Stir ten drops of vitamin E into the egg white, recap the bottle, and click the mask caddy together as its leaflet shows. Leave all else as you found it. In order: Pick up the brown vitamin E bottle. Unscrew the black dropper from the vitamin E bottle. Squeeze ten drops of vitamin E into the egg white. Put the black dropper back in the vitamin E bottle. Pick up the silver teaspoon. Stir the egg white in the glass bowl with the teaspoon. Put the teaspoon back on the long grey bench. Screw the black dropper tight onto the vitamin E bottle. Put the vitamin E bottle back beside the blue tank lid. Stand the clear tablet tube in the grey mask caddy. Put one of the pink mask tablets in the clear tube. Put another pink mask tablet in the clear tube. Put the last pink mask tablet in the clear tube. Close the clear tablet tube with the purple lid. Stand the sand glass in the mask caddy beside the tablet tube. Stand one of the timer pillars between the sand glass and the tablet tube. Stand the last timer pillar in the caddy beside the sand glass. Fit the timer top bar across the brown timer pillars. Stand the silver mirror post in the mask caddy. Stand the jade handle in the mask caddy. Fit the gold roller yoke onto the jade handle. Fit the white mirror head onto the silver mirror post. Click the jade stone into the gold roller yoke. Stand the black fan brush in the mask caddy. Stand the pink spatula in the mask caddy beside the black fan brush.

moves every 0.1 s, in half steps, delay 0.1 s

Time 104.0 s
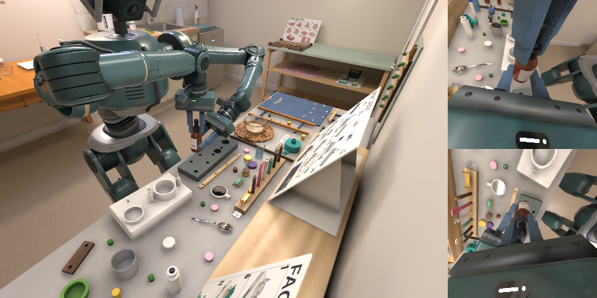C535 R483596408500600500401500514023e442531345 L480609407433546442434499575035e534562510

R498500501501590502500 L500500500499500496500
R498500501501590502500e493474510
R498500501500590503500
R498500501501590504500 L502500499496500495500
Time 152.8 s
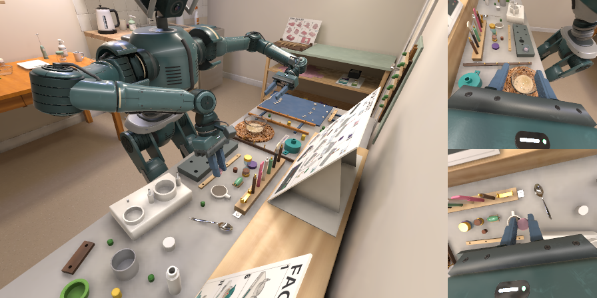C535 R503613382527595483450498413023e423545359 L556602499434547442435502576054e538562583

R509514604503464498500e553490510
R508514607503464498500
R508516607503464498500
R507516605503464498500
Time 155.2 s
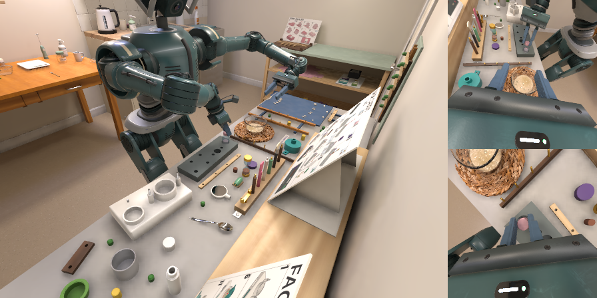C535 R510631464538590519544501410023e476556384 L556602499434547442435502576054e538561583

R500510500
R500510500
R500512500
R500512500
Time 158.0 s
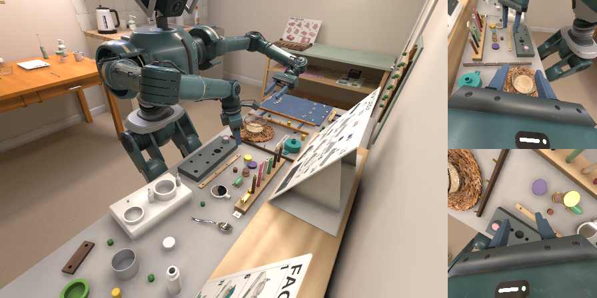C535 R519623439519598509517506402052e466547376 L556602499434547442435502576054e538561583

R532488413491526522500
R531492419490526520500
R520506444492518513500
R509522476
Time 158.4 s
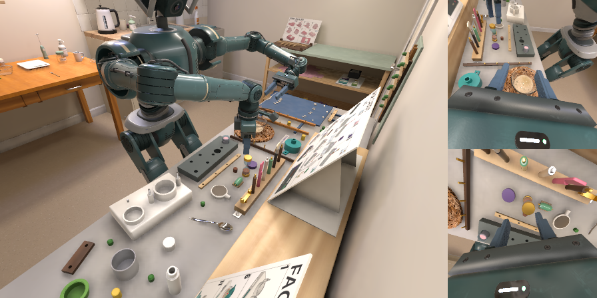C535 R526620420503600501496502400052e466546376 L556602499434547442435502576054e538561583

R502520493498502501500
R502508499
hold
hold
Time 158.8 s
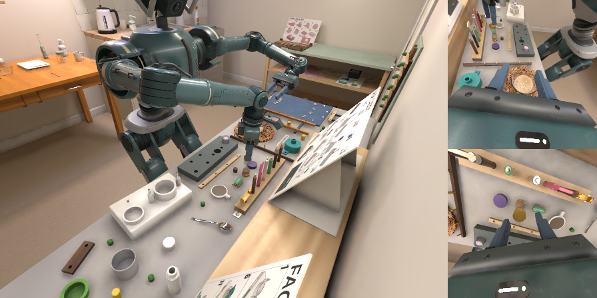C535 R528623416500600500492500400052e467548376 L556602499434547442435502576054e538561583

hold
R502514506500498500490
R504528512
R502536509
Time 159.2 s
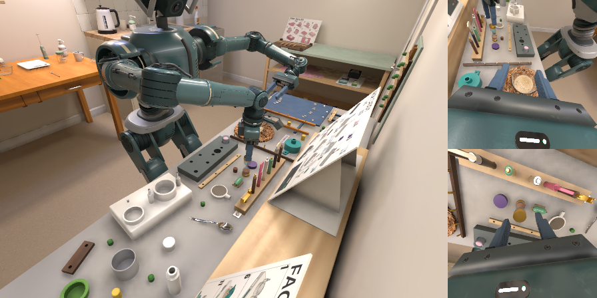C535 R528624417500600500493500400052e468548376 L556602499434547442435502576054e538561583

R500534503
R500520500
hold
hold
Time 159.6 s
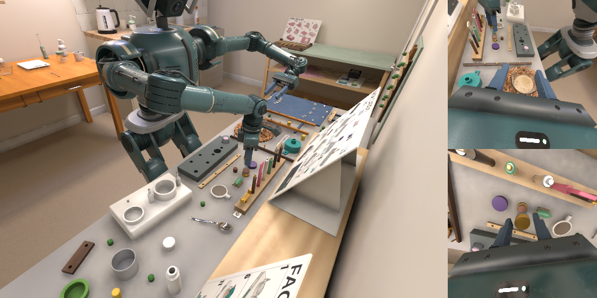C535 R528631418500600500493500400042e469552377 L556602499434547442435502576054e538561583

R500500500501500502460
R500500500501500502460
R500500500500498500460
R500500500500498500467
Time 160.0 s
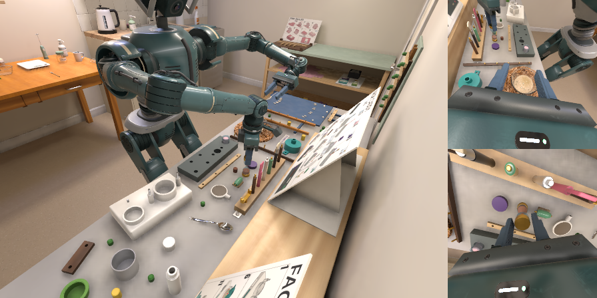C535 R528631418500600500493500400033e469552377 L556602499434547442435502576054e538561583

R500500500500500500500
hold
hold
hold
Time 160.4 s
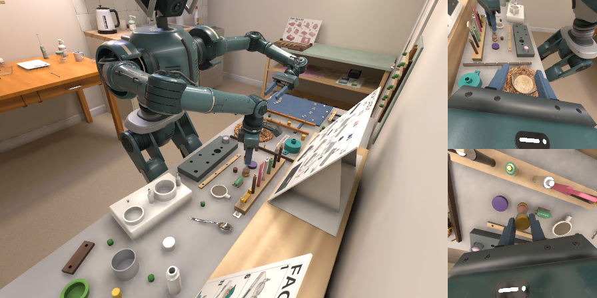C535 R528631418500600500494500400028e469552377 L556602499434547442435502576054e538561583

R500486500 L495506486502502493510
R500466500e494476499 L491514469505504486500
R493440498500498500500e486460495 L485522451509504478500
R480424497 L482530436511506472500
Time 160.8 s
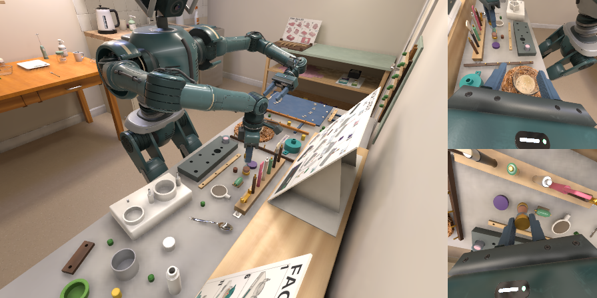C535 R528627418500600500494500400028e469550377 L555603496436551443436504577064e539561582

R449440496 L478532429511510469500
R418468492 L480532427514510469500
R404484490 L480532427514510469500
R400490491 L478532429514510469500
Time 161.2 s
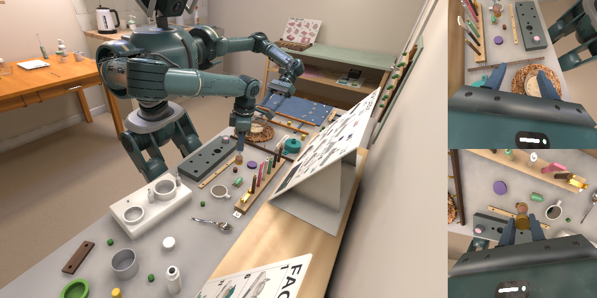C535 R517615417500600500495500400028e459542372 L550611481446570453443511581064e546561574

R398492492 L480532430514510469500
R399492489e423488471 L481530429514512469500e537482419
R402494489 L480530427515512471500e535478408
R408494492 L481530429515512471500
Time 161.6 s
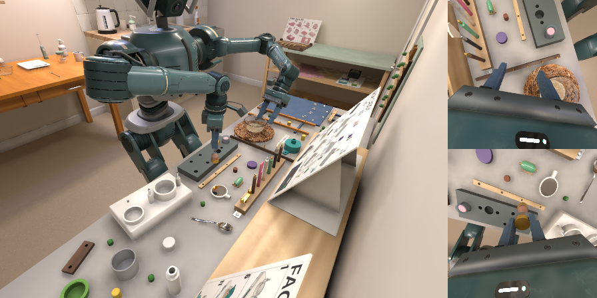C535 R495613415500600500495500400028e443540364 L545618466461585466454514588064e554558558

R431496495 L481530429517512472500
R456498495 L480530430518514471500
R480500497 L481528429519514473500
L482528430518514474500
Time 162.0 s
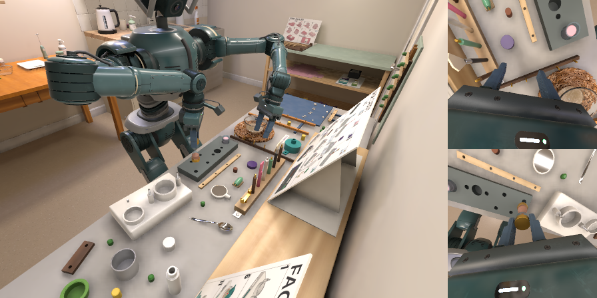C535 R480612414500600500495500400028e429540361 L540625450478596481466511593064e559554534

L482530433518514474500
L482532440517514477500
L486536455514510485500
L492542473508504491500
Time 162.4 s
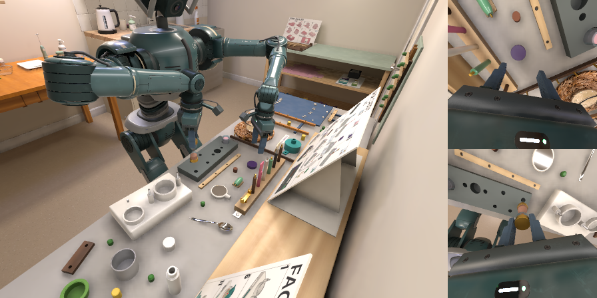C535 R479612414499600500495500400028e429540361 L536632435496600496478503598064e556553507

L498540487504502495500
L498532494
L499518498
hold
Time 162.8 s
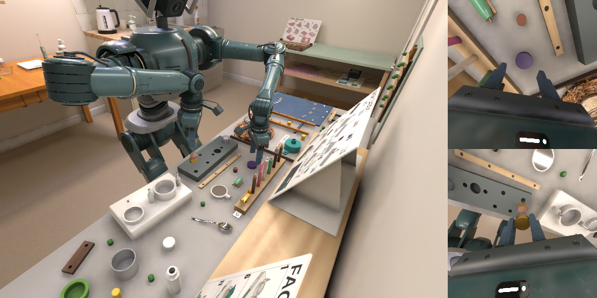C535 R479612414499600500495500400028e429540361 L535640431500600501481500598064e553557499

hold
hold
hold
L496508501498500501490
